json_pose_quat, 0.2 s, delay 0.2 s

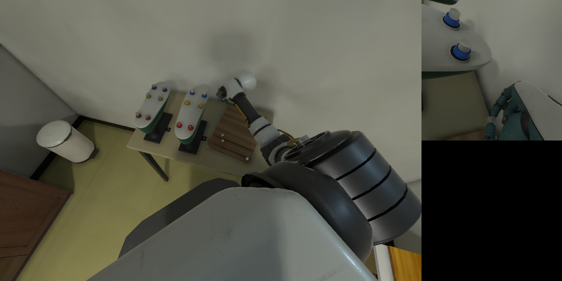R 513 -426 117, 0 0 -100, 100 -8 0, 3, tips 18 34 106, 18 58 108, 7 44 63, -10 42 56, -22 42 51. Base. Head -33 61. Camera 46 -41 785, 40 -26 -88, -54 -84 0
{"arm": {"position": [0.513, -0.426, 0.117], "rotation": [0.002, 0.736, 0.677, 0.001], "gripper": 0.003, "thumb": [0.018, 0.034, 0.106], "index": [0.018, 0.058, 0.108], "middle": [0.007, 0.044, 0.063], "ring": [-0.010, 0.042, 0.056], "little": [-0.022, 0.042, 0.051]}, "base": [0.000, 0.000, 0.000], "head": [-0.576, 1.067]}

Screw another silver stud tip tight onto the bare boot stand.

{"arm": {"position": [0.507, -0.368, 0.206], "rotation": [0.001, 0.618, 0.786, 0.000], "gripper": 0.000, "thumb": [0.018, 0.038, 0.104], "index": [0.019, 0.053, 0.105], "middle": [0.007, 0.045, 0.062], "little": [-0.021, 0.041, 0.051]}}
